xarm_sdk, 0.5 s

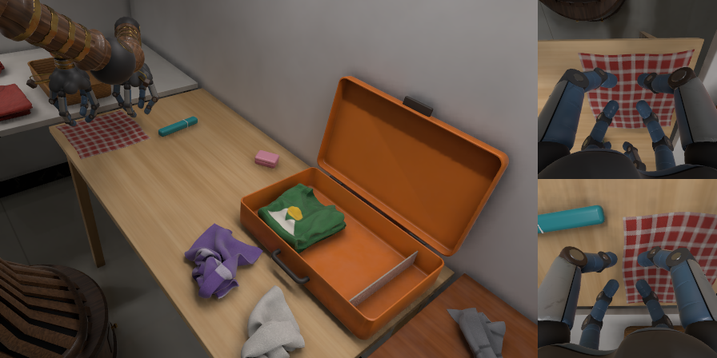R 607 231 91, -1 -1 -100, -71 70 0, 50, tips 0 -35 179, 35 0 179, 0 35 179, -35 0 179. L 408 257 101, 0 0 -100, -71 71 0, 50, tips 0 35 179, 35 0 179, 0 -35 179, -35 0 179. Base. Camera 100 -1089 850, 53 59 -61, 78 -62 8
right.set_servo_cartesian([607.0, 230.6, 90.8, -179.9, -0.5, -134.8])
right.set_gripper_position(218)
right.move_thumb(0.0, -35.1, 179.4)
right.move_index(34.9, 0.1, 179.1)
right.move_middle(-0.2, 34.7, 179.1)
right.move_ring(-34.7, 0.0, 179.2)
left.set_servo_cartesian([407.6, 257.3, 101.3, -179.8, 0.1, -134.9])
left.set_gripper_position(218)
left.move_thumb(0.0, 34.9, 178.8)
left.move_index(34.7, -0.4, 179.0)
left.move_middle(0.1, -34.8, 179.2)
left.move_ring(-34.7, 0.4, 179.1)
base.move(0.0, 0.0, 0.0)

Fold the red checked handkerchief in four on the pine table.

right.set_servo_cartesian([593.1, 275.8, 68.7, -179.9, 0.1, -134.8])
right.set_gripper_position(219)
right.move_thumb(0.0, -35.2, 179.4)
right.move_index(35.0, 0.1, 179.0)
right.move_middle(-0.2, 34.8, 179.1)
right.move_ring(-34.8, 0.0, 179.1)
left.set_servo_cartesian([380.4, 274.6, 69.4, -180.0, 0.0, -134.9])
left.set_gripper_position(219)
left.move_thumb(0.0, 35.0, 178.8)
left.move_index(34.8, -0.4, 178.9)
left.move_middle(0.1, -34.9, 179.2)
left.move_ring(-34.8, 0.4, 179.0)
base.move(0.0, -0.2, 0.0)
